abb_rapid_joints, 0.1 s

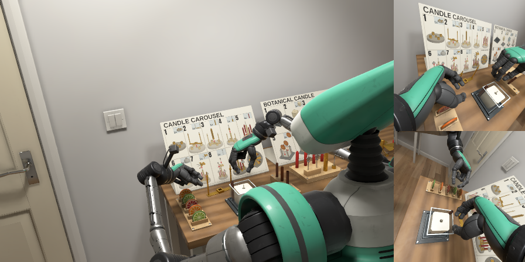R joints 74 17 -46 78 73 -80 -18, 580 18 992, -3 7 -100, 42 91 5, 22, tips 15 29 124, 24 65 126, 6 65 125, -10 41 65, -21 38 59. L joints 46 36 -13 85 83 -72 19, 599 186 977, -14 -76 -64, -98 19 0, 16, tips 15 -31 124, 24 -62 125, 6 -62 125, -10 -40 66, -21 -39 60. Torso joints 227. Base. Camera -393 475 1561, 89 -27 -35, -32 -94 -9
T_ROB_R: MoveAbsJ [74.5,17.0,-46.4,77.8,72.9,-80.1,-17.9], vmax, fine, tool0;
T_ROB_R: g_MoveTo 21.6;
T_ROB_R: Set_thumb [14.9,28.6,124.1];
T_ROB_R: Set_index [23.6,65.4,125.7];
T_ROB_R: Set_middle [6.1,65.1,125.0];
T_ROB_R: Set_ring [-10.0,41.1,64.9];
T_ROB_R: Set_little [-21.4,38.4,58.9];
T_ROB_L: MoveAbsJ [45.7,35.9,-13.0,85.1,83.0,-72.5,18.7], vmax, fine, tool0;
T_ROB_L: g_MoveTo 15.8;
T_ROB_L: Set_thumb [15.4,-31.3,123.9];
T_ROB_L: Set_index [24.0,-62.3,125.4];
T_ROB_L: Set_middle [6.2,-62.0,125.1];
T_ROB_L: Set_ring [-10.0,-40.3,65.9];
T_ROB_L: Set_little [-21.4,-39.2,59.9];
Set_torso [226.7];
Set_base [0.0,0.0,0.0];

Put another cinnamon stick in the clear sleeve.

T_ROB_R: MoveAbsJ [71.1,24.7,-42.9,83.5,75.7,-81.9,-21.0], vmax, fine, tool0;
T_ROB_R: g_MoveTo 21.7;
T_ROB_R: Set_thumb [15.0,29.2,124.9];
T_ROB_R: Set_index [24.0,65.7,125.6];
T_ROB_R: Set_middle [6.0,64.7,124.9];
T_ROB_R: Set_ring [-10.0,40.3,65.8];
T_ROB_R: Set_little [-21.2,38.9,59.3];
T_ROB_L: g_MoveTo 16.0;
T_ROB_L: Set_thumb [15.5,-31.2,123.9];
T_ROB_L: Set_index [24.1,-62.4,125.1];
T_ROB_L: Set_middle [6.0,-62.1,125.2];
T_ROB_L: Set_ring [-10.0,-40.3,66.0];
T_ROB_L: Set_little [-21.1,-39.2,60.0];
Set_base [0.1,0.1,0.0];
